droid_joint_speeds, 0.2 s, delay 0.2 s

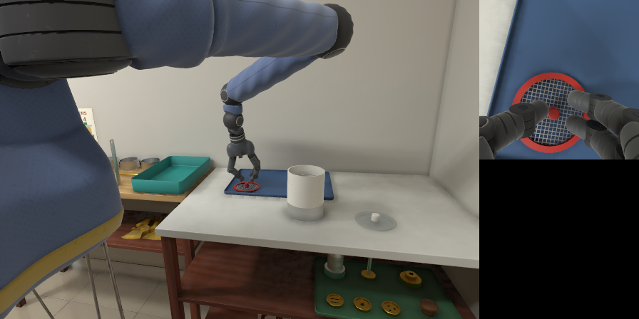R joints 94 23 -113 94 -64 -16 -133, 868 -77 54, 31 -3 -95, 36 -92 15, 20, tips 0 -23 176, 15 19 177, -15 19 177. Torso joints 712. Base. Camera -154 -566 461, 86 43 -28, 44 -90 -4

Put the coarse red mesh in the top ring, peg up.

[-0.04, -0.01, -0.02, -0.03, 0.04, -0.03, -0.02, 0.85, 0.000, 0.000, 0.000, 0.000, 0.000, 0.000, 0.000, 0.000, 0.000, 0.000, 0.000, 0.000, 0.00]
